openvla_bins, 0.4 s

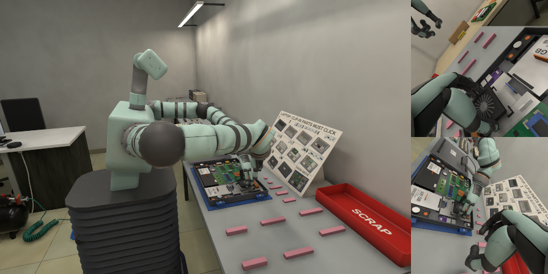R 173 132 756, 3 94 33, 35 -32 88, 14, tips 14 21 90, 14 58 92, 5 37 63. L 169 190 951, 6 95 31, -25 -28 93, 53, tips 12 -5 105, 19 -71 106, 3 -71 105. Base. Camera 534, -3 -95 -32

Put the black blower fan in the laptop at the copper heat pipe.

128 128 128 128 128 128 43 128 128 128 128 128 128 128 128 128 128 136 130 127 126 128 122 128 128 128 128 128 128 128 128 128 128 128 128
